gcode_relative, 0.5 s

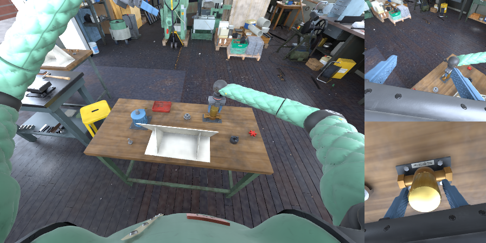R 837 -275 942, 0 0 -100, -10 -100 0, 66. L 820 100 1545, 57 -67 -48, -82 -53 -22, 110. Head -3 49. Camera 145 -4 1636, 65 -3 -76, -5 -100 0

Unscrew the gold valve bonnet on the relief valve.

T1 G91 G1 X-0.2 Y-0.3 Z0.2 A-0.1 B-0.2 C-55.3 S66.4
T2 G91 G1 X0.0 Y-0.1 Z0.0
